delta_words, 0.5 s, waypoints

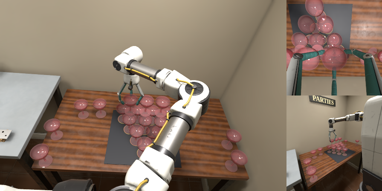R -14 763 729, 0 100 0, -86 0 52, 74, tips 0 -43 199, 38 22 200, -37 21 199. Base. Camera 1733, 5 70 71, 100 -7 0

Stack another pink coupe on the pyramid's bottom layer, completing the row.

R up 4 near 1 open 6t500496500i503502500m497501500 B500500500
